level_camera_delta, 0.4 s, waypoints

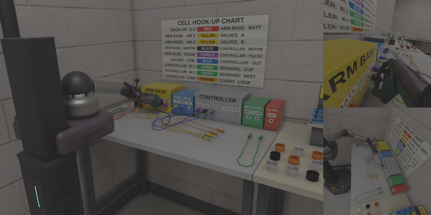R -31 461 1536, 52 78 35, 80 -30 -53, 6, tips 16 32 106, 18 61 109, 6 46 62, -11 44 55, -22 42 51. Base. Camera 509, -1 29 96, 100 4 0

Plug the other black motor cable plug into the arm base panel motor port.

R501500503500500500494t503514493i503485491m500500500r500500500l500500500
